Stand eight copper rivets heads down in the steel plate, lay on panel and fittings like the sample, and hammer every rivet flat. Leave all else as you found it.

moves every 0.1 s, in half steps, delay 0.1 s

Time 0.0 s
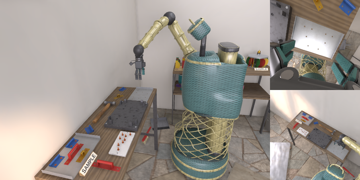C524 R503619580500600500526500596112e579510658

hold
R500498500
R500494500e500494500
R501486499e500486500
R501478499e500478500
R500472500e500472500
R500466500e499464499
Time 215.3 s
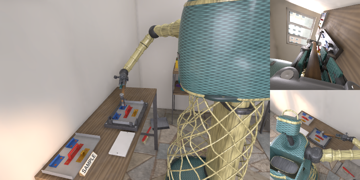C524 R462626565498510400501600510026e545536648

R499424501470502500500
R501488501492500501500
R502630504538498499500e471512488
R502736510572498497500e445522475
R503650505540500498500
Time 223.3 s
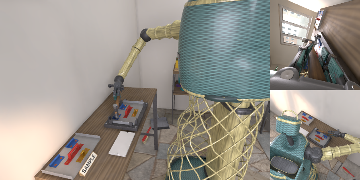C524 R453640534498519402501598519031e524542637

R502388489472500502500e534482522
R498374493463500502500e538486523
R500382497459500501500e534494519
R500420503469500499500e522502511
R500488503490498499500e506504502
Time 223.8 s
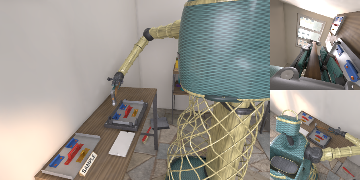C524 R453614533497493400501600493026e532540641

R500634506538498499500e474502485
R502738510572500497500e438504464
R502650504541500499500e460508476
R501506493496500499500e504510501
R504468493493500499500e515490510
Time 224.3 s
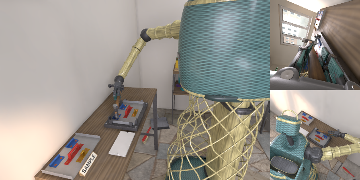C524 R453639534498519402501598519031e524542637

Re509484508
R500500500e506484505
Re506486505
Re506488505
Re506488505
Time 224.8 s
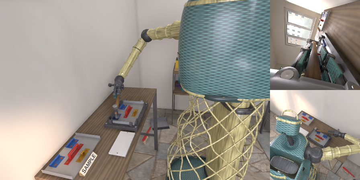C524 R453635533498514401501599514025e525542638

R500494500503500500500e512488508
R500454497489500501500e522488514
R498408496472500502500e531488519
R498374496453500501500e534498519
R501384499452500500500e529504515
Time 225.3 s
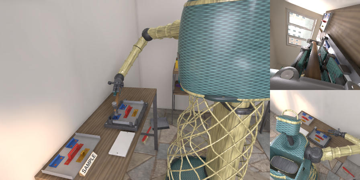C524 R453626533497509400501600509026e529540640

R501426499469500499500e520504510
R500490500492500501500e507500504
R500632506540498500500e475502486
R501736511574498498500e438506464
R500652506542500497500e460510476
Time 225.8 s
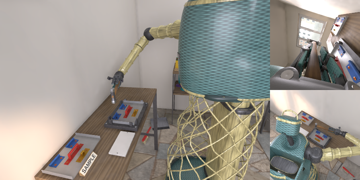C524 R453621534497504400500600504026e530539641

R501502493491500498500e503510500
R504422490476500500500e531490519
R504390490470500500500e534482522
R498374493463500502500e538484523
R497380497459500501500e534492519
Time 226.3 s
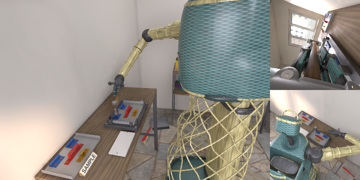C524 R454627533498506400501600506026e529541639

R501424501467500501500e522502511
R500490503490500499500e507502504
R500632506540500498500e475502486
R499736510574498498500e438506464
R503654505541498499500e459512474
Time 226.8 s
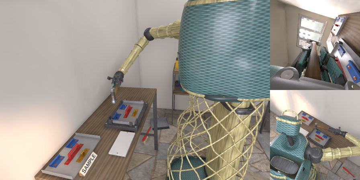C524 R453621534497504400501600504025e530539641

R501500493490500499500e504508501
R505422488479502500500e527486518
R504390490470500500500e534484522
R498374493462498501500e535490521
R500382497459498501500e531498517
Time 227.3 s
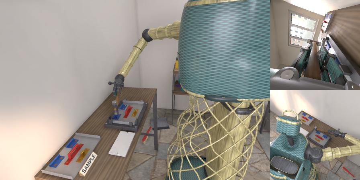C524 R454626533497506400501600506026e529541640

R500422500469500502500e522502511
R500490503492500501500e506504502
R500632506540500498500e475502486
R502736510572500497500e438506464
R502650504540500498500e460512476
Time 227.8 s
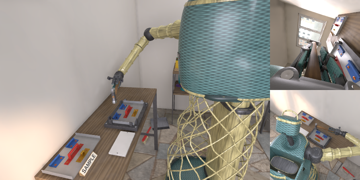C524 R453621534497505400500600505025e530539641

R501500493491500498500e503510500
R505422491479500500500e527486518
R502390491472500502500e534482522
R498376493463500502500e537488522
R497380497459500501500e532494518
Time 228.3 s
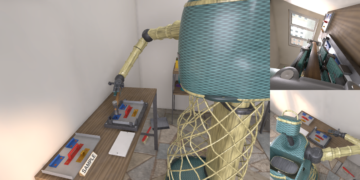C524 R454627533497506400501600506026e529541640

R500420500467500501500e522502511
R500488503490500499500e506504502
R502632507540498498500e475504486
R501736511574498498500e440504465
R502652504541500499500e460510476
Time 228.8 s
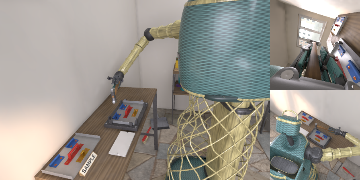C524 R453621534497504400501600504025e531540641

R501510493501500499500e503512500
R505470494501500499500e515490510
R503478497
hold
hold
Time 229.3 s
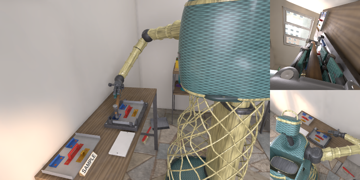C524 R454635533498517401501599517026e527542638

R498456496492500501500
R497408492475502502500
R495372490460500502500
R500380497453500501500
R500420500467500501500
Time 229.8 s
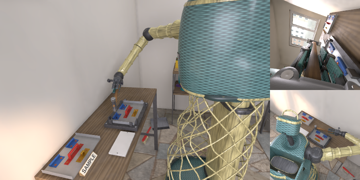C524 R453620533497504400501600504026e530539641

R500488503492500501500
R502632507540498498500
R502736513575500497500e437514463
R500648506541500499500e459520474
R502504494493500499500e503514500
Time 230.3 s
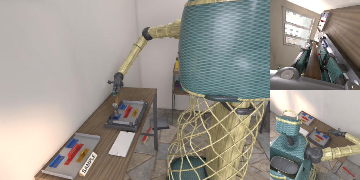C524 R453635534498523403500597523029e526539638

R504422490482502500500e529492518
R502388489475502502500e532484521
R501376493466500502500
R499380499462500501500
R499420501470500500500
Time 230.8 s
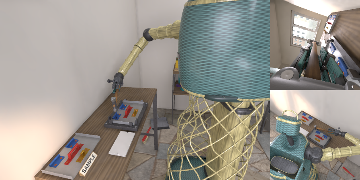C524 R453620532498503400500600503026e531540641

R500488503490500499500
R502632507540500498500
R502736513571500498500
R502648507538500499500
R504506493494500498500
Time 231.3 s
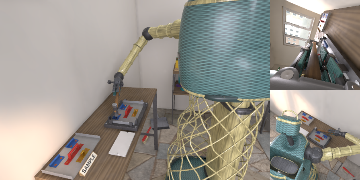C524 R452635534497522402500598522029e526539638

R504422490479502500500e529494518
R502390489472500502500e532488521
R500376494465500501500e531488519
R499382499462500501500e526494515
R500418500470500500500e520504510
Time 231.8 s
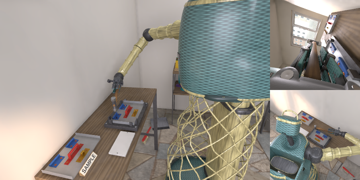C524 R453620532497502400501600502026e530540641

R501488501490500499500
R502634507538500499500
R502738513571500498500
R502648507540500498500
R501510496497500497500
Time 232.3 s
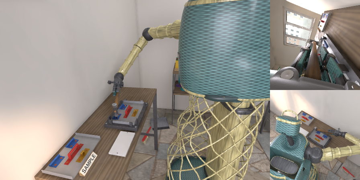C524 R453635534497521402500598521029e526540638

R502466494496500502500
R504482496507500501500
R501500501
R499506501
R500500503506500500500
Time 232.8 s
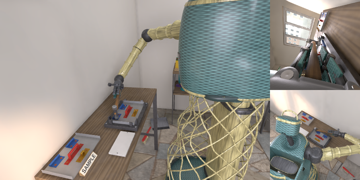C524 R453635533498516401501599516026e526542638

R504460504492500501500
R506414505475500502500
R502372504455500503500e538504520
R503374505449500500500e532514515
R502416504466500499500e519508509
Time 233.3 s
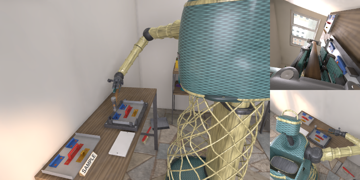C524 R453620534498502400500600502026e531540641

R499484501492500501500e504506501
R500630500541500499500
R502736504574500498500
R503654503
R501516496497500497500
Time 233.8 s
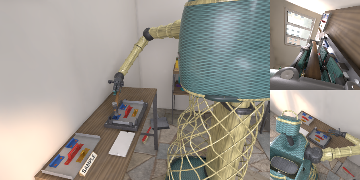C524 R453635535498521402500598521028e528540639

R504470496494502500500
R504482498
R501498499506500500500
R499500499
R500492500501500499500
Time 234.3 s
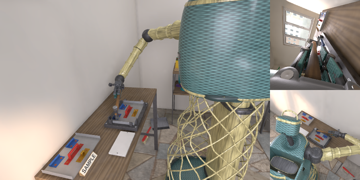C524 R454636535497517401501599517026e527542639

R501450496487500499500
R504400493469500502500
R524378497453500501500
R550398510457500500500
R565432514473500500500
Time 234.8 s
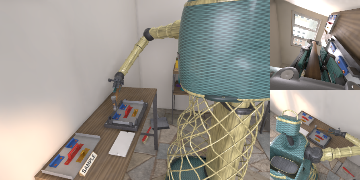C524 R455619534497501400500600501026e533540642

R564456512482500500500e560500526
R543476506486500501500e538508515
R516508503494500500500e507514501
R501634501537500498500
R502738504575500497500
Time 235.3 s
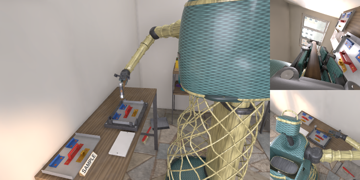C524 R468610537497492400500600492026e545539648

R501652501544500499500
R502506494494500498500
R504426493479500500500
R502390494472500502500
R499372499463500502500
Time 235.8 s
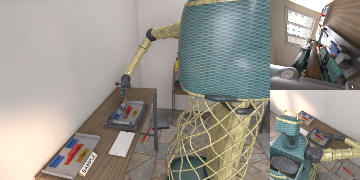C524 R468633537497512401501599512026e538541645

R497372503459500501500e535496515
R499412504467500501500
R502486504489500501500
R501634501538500499500
R500738503572500497500
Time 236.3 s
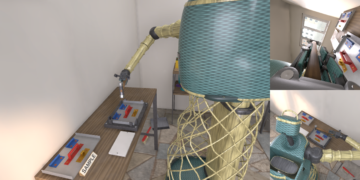C524 R468611537497492400500600492026e545539648

R501654501
R502508494494500498500
R505424494479500500500e528494514
R502390494472500502500e535488518
R500372497462500504500e538492518
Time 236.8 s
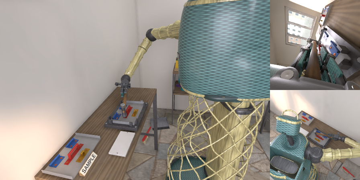C524 R468633537498512401502599512026e538542644

R497374503456500501500
R499414504466500499500
R500484503490500499500
R501632501541500499500
R502736504574500498500
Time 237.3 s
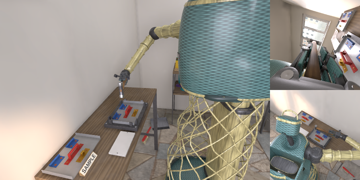C524 R468611537498491400501600491026e545539648

R503656503
R502506494493500499500
R505426494477500501500e532498515
R502390494469500502500
R500370497462500501500
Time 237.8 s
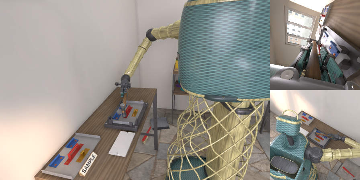C524 R468633537497512401501599512026e539542645

R496374502459500501500
R500414503467500501500
R502484504489500501500
R503632503538500499500
R502738504572500497500e437518471
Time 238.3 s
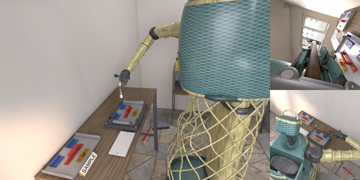C524 R468611537498491400500600491026e545539648

R501654501e458522479
R501512496496500499500
R503470497494500500500
hold
hold
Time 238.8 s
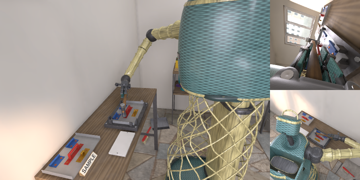C524 R468636537498515401501599514027e538543644

hold
R510456498492500501500
R515406495475502502500
R510362495455500503500
R506370500448500502500
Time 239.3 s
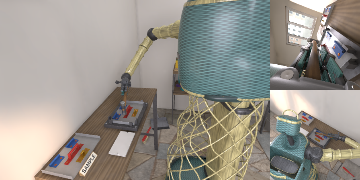C524 R469627536497510401501599510026e542540646

R500416503466500499500
R500488503492500501500
R502630504541500499500e475512489
R503736505574500498500e439518473
R501652501e455518479
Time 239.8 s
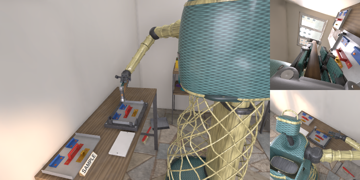C524 R470621537497504400501600504026e544539647

R500508494494500498500e497510497
R502426491480500498500e528490514
R504392493472500502500
R500370497460500502500
R499372501456500501500
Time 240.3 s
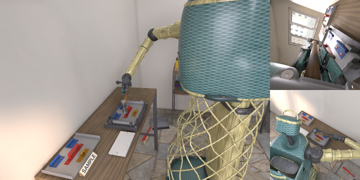C524 R470627536497507400501600507026e542541646

R499412504467500501500
R500484503492500501500
R501632501540500498500
R502738504572500497500e439518473
R501654501e455518479
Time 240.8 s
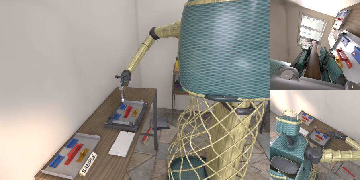C524 R469621537497504400501600504026e544539647

R501508493494500500500e499510499
R504424490479502500500e528492514
R504390493470500500500e535486518
R500370497462500501500e534484516
R499372501456500501500e535494515
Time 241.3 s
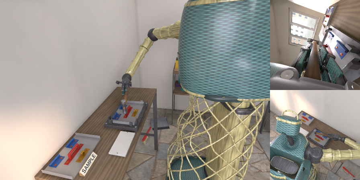C524 R470627536497506400501600506026e542541646

R499412504466500502500
R502486504489500501500
R500632503540500498500
R502740504572500497500
R501654501
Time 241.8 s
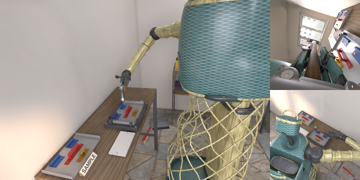C524 R469621537497503400501600503026e545540647

R501504493493500499500
R504424493476502500500
R504394493475500502500e535486518
R500370497466500502500e538488518
R499368501459500501500e533494514
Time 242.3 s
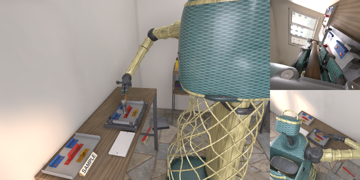C524 R470627536497508400501600508026e542541646

R499410504467500501500
R500484503489500501500
R501632501538500499500
R502738504572500497500
R503654503
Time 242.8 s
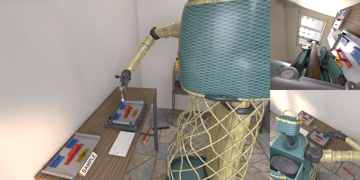C524 R469621537497505400500600505026e545539647

R501514496496498499500
R504474496494500500500
hold
hold
hold
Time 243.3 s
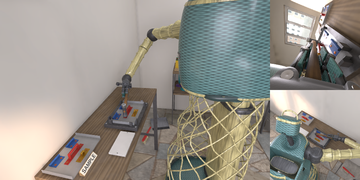C524 R470635536497515401501599515026e539542645

R500456494493500499500e516490509
R499406489476500500500e528490514
R498364490458500503500e536494516
R501372499449500500500
R500418503466500499500
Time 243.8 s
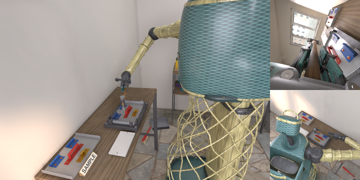C524 R469619535498502400500600502026e544540647

R499486501492500501500
R502630504541500499500
R503734508574500498500
R502652504541500499500
R500506494493500499500
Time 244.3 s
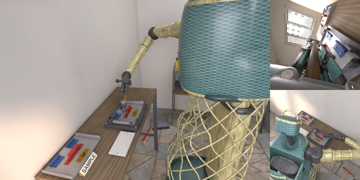C524 R469635536497522402501598522029e540539646

R504426493479500500500e526494513
R504390493470500500500e534488516
R500372494462500501500e538490518
R499372499456500501500
R500416503467500501500
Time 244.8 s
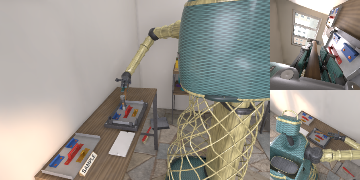C524 R469619535497501400501600501026e544540647

R500488503492500501500
R502632504541500499500
R502738510572500497500
R502654504540500498500e455520479
R501508493493500499500e501518499
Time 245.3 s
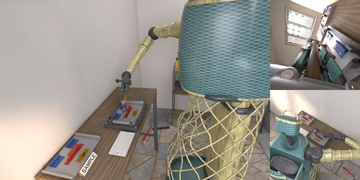C524 R469635537497521402501598521028e540540646

R502424491479500500500
R502390491470500500500
R500370494462500501500
R500374500458500503500
R500414503466500502500
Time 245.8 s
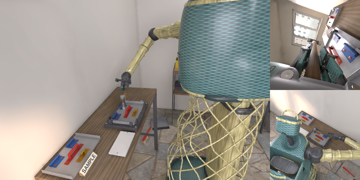C524 R469620535498501400501600501026e544541647

R500486503490500499500
R502632504540500498500
R501738508574500498500e445516475
R502656504541500499500e459522480
R501514496496500499500e497512497
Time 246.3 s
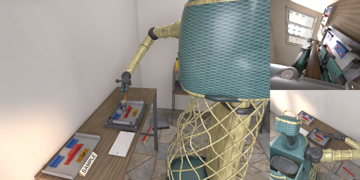C524 R469635536498520402501598520028e540540646

R504472496494500500500e516492509
R503482497
R500498500506500500500
R499502501
R501496501504500498500
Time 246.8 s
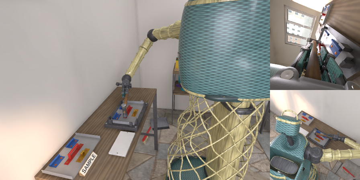C524 R469635536498515401501599515026e540543645

R503456500490500499500
R503408497473500500500
R500366497453500501500
R501370501449500500500
R500416503466500502500
